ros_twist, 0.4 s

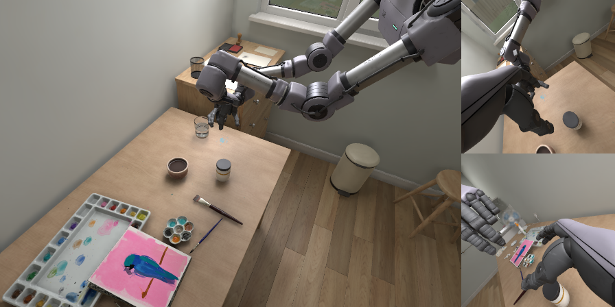R 537 58 256, -23 92 -31, 97 24 0, 88, tips 15 -5 124, 25 98 125, 5 99 125, -11 40 66, -27 38 60. L 518 129 333, 0 0 -100, 24 97 0, 80, tips 15 1 124, 25 -94 125, 5 -94 125, -11 -40 66, -27 -38 59. Base. Camera 410 861 902, 8 -70 -71, -98 -18 7

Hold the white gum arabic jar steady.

right_twist: {linear: {x: 0.000, y: 0.001, z: -0.012}, angular: {x: 0.00, y: 0.00, z: 0.00}}
right_gripper: {position: 0.088}
right_thumb: {thumb_x: 0.000, thumb_y: 0.000, thumb_z: 0.000}
right_index: {index_x: 0.000, index_y: 0.000, index_z: 0.000}
right_middle: {middle_x: 0.000, middle_y: 0.000, middle_z: 0.000}
right_ring: {ring_x: 0.000, ring_y: 0.000, ring_z: 0.000}
right_little: {little_x: 0.000, little_y: 0.000, little_z: 0.000}
left_twist: {linear: {x: 0.000, y: 0.000, z: -0.012}, angular: {x: 0.00, y: 0.00, z: 0.00}}
left_gripper: {position: 0.080}
left_thumb: {thumb_x: 0.000, thumb_y: 0.000, thumb_z: 0.000}
left_index: {index_x: 0.000, index_y: 0.000, index_z: 0.000}
left_middle: {middle_x: 0.000, middle_y: 0.000, middle_z: 0.000}
left_ring: {ring_x: 0.000, ring_y: 0.000, ring_z: 0.000}
left_little: {little_x: 0.000, little_y: 0.000, little_z: 0.000}
cmd_vel: {linear: {x: 0.000, y: 0.000}, angular: {z: 0.000}}
